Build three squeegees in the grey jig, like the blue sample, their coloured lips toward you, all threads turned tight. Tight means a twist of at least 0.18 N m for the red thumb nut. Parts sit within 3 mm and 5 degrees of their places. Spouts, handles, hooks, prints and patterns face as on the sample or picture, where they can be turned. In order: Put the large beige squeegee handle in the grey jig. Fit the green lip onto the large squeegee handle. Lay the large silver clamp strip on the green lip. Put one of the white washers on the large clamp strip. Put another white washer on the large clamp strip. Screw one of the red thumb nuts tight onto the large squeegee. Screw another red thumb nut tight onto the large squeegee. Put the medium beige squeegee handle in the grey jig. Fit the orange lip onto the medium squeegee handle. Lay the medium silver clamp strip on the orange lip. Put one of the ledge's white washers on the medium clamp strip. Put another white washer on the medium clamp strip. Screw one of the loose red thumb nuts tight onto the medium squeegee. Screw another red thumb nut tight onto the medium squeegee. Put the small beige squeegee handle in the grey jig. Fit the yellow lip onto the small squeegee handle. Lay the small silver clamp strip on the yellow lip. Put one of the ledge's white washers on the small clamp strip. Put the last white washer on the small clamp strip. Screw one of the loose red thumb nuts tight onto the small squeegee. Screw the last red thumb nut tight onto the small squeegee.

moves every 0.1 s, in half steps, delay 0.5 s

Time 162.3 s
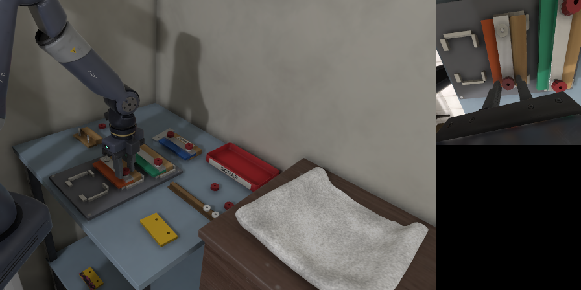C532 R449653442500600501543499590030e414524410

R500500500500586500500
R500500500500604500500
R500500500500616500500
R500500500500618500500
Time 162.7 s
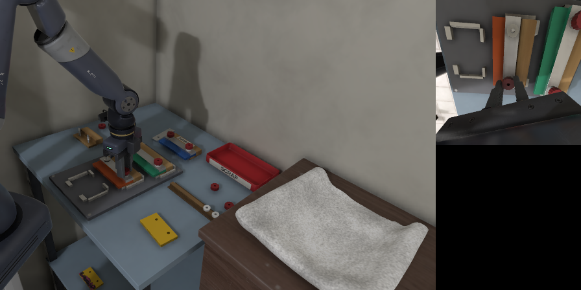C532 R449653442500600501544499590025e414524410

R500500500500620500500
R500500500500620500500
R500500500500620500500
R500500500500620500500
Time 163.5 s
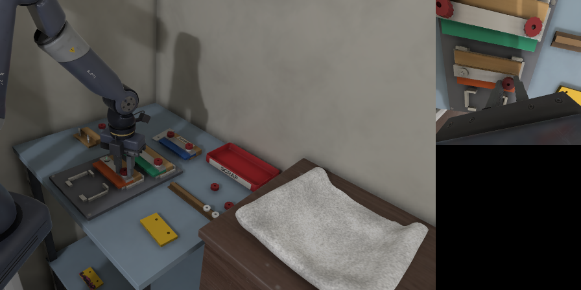C532 R449653442500600500588500452025e414524410

R500500500500620500500
R500500500500620500500
R500498500500618500500
R500498500500620500500
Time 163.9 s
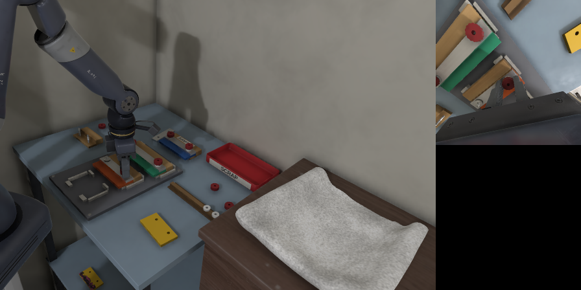C532 R449653442500600500518500402025e414524410

R500500500500620500500
R498500499501620498500
R498498499501610498500
R500498500500598500500
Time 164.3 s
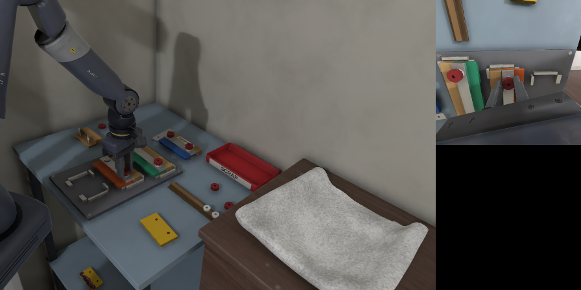C532 R449653442500600500435500424025e414524410

R501500498500570500500
R501500498500534500500
R498498499500508500500
R500498500
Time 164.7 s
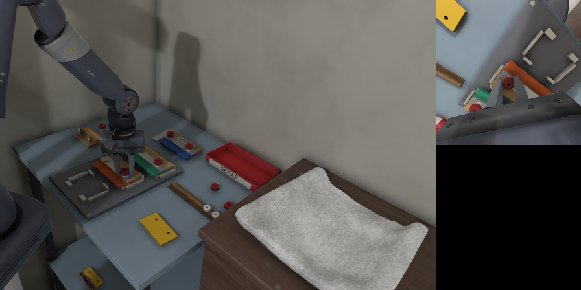C532 R449653442500600501400500501025e414524410

hold
hold
hold
R498498499500500500510
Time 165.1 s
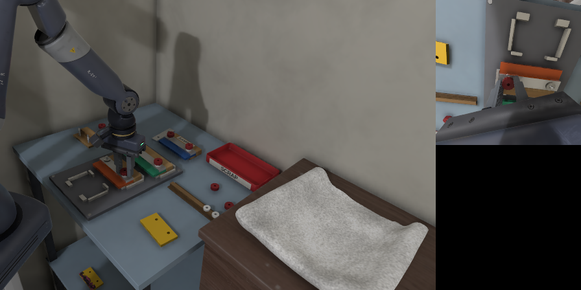C532 R449653442500600500405500532025e414524410

R498498499500500500508
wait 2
R501500498500476500500
R501500498500434500500
R500500500500402500500
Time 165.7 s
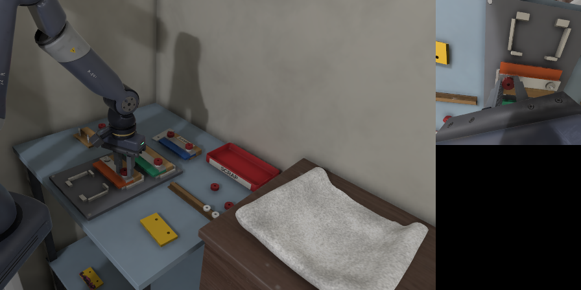C532 R449653442500600500405500532033e414524410

R500500500500388500500
R500500500500380500500
R498500499500382500500
R498500499500382500500
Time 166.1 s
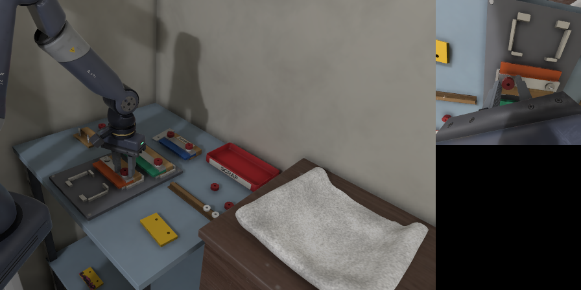C532 R449653442500600500402500519033e414524410

R500500500500380500500
R500500500500380500500
R500500500500382500500
R498498499500382500500
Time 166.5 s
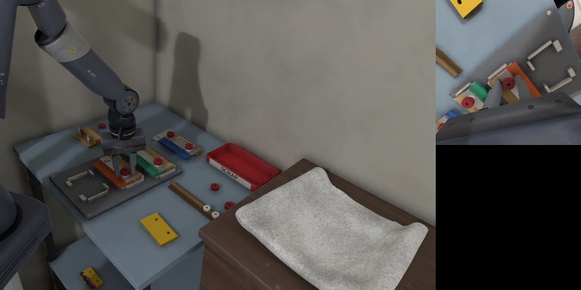C532 R449653442500600500420500440033e414524410

R500498497500382500500
R501500498500380500500
R500500500499382502500
R500500500499382502500
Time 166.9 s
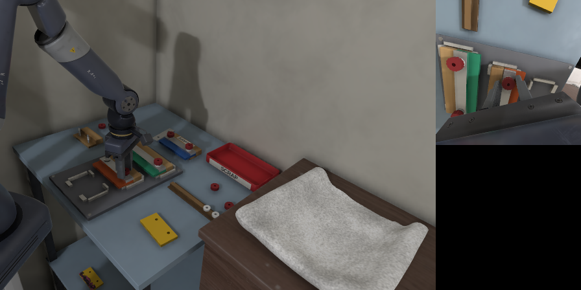C532 R449653442501600500497500400033e414524410

R500500500500382500500
R500500500500382500500
R498498499500382500500
R498498499500380500500
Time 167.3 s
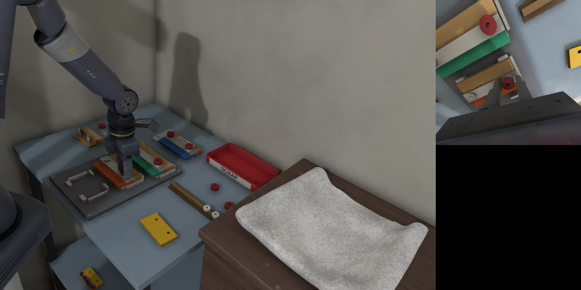C532 R449653442500600501576500435033e414524410

R500500500500380500500
R500500500500382500500
R501500498500390500500
R500498497500416500467
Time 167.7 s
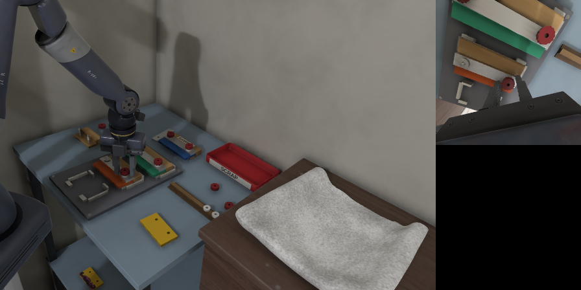C532 R449653442500600500599500517033e414524410

R498500499500460500500
R500500500
R500500500
R500500500502520501500
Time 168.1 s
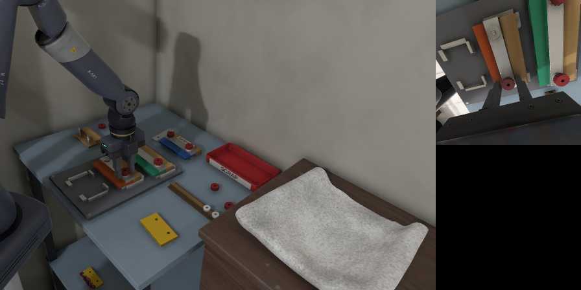C532 R449653442500600500550500587033e414524410

R500500500502552501500
R500500500500584500500
R500500500500606500500
R500500500500614500500
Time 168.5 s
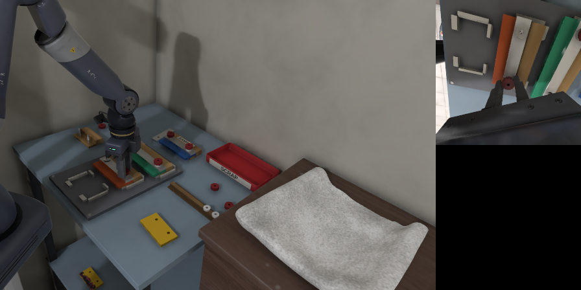C532 R449653442500600500524500597025e414524410

R500500500500618500500
R500500500500618500500
R500500500500620500500
R500500500500618500500
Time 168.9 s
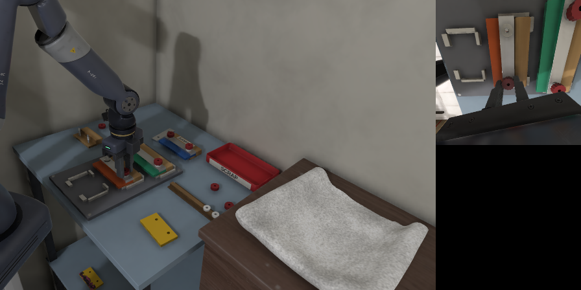C532 R449653442500600500564500576025e414524410

R500500500500618500500
R500500500500616500500
R500500500500618500500
R500500500500620500500
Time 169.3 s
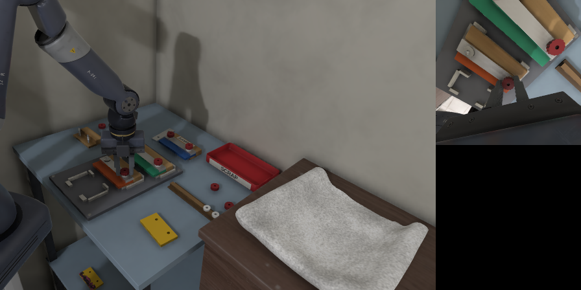C532 R449653442500600501600500498025e414524410

R500500500500620500500
R500500500500622500500
R500500500500618500500
R500500500500618500500
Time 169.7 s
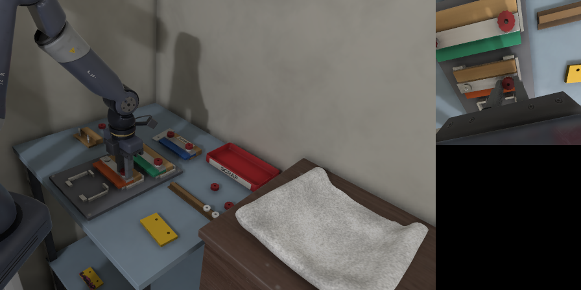C532 R449653442500600501563501422025e414524410

R498498499500618500500
R498498499500620500500
R501500498500622500500
R501500498500612500500
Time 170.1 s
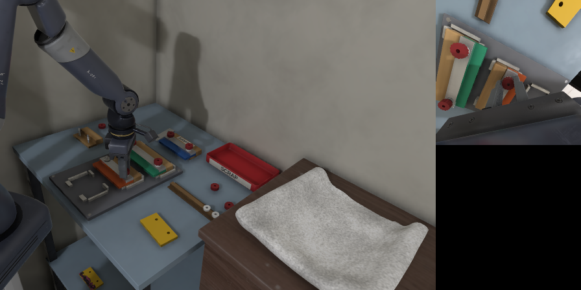C532 R449653442501600501478501403025e414524410

R500500500500602500500
R502500501500572500500
R502500501500534500500
hold
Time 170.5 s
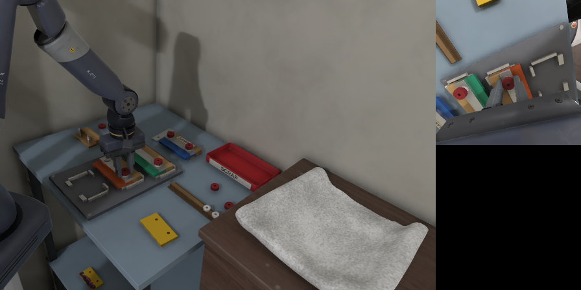C532 R449653442500600500411501454025e414524410

hold
R501498498501502498510
R501498498501502498508
hold
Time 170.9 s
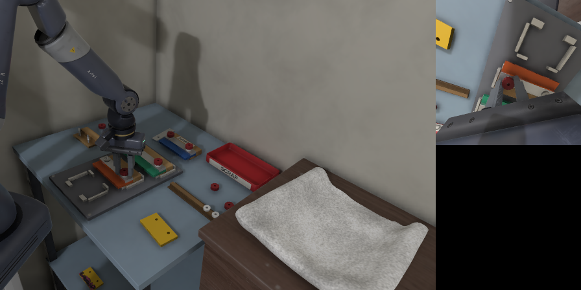C532 R449653442500600500401500514025e414524410

hold
hold
R498490499
R498478499
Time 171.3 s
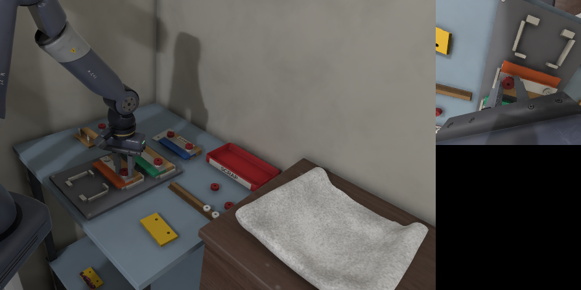C532 R449653442500600501401500517035e414524410

R500470500500498500500
R507470501500490500500
R523482500500468500500
R542492502500444500505
R559498503499422502500
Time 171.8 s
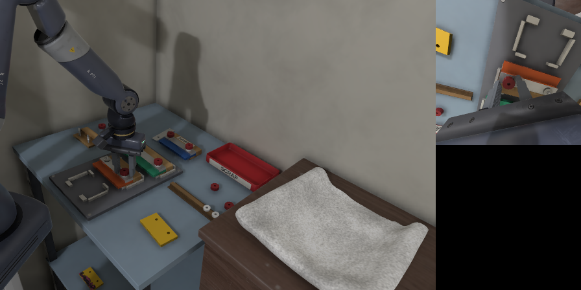C532 R449651442501600501401500517033e413523408

R573500504500404500500
R577500503500394500500
R579500504500392500500
R579500504500392500500
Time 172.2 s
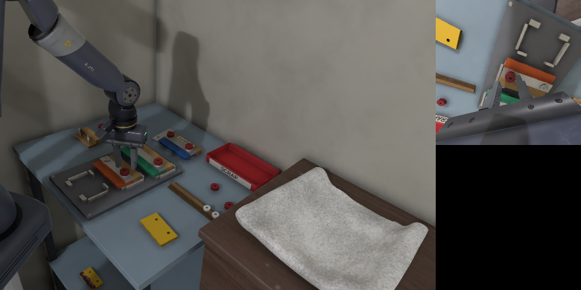C532 R452646442501600501400501500033e413523407

R579500504500392500500
R577500503501392498500
R577500503501394498500
R579498504501392498500
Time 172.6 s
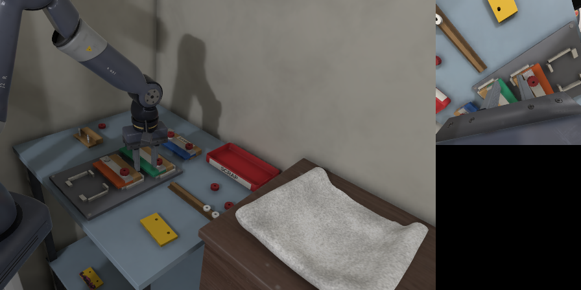C532 R468646443500600500425500434038e422527409

R577500505500392500500
R577504503498392499500
R579510504500392497500
R572522503501400498500
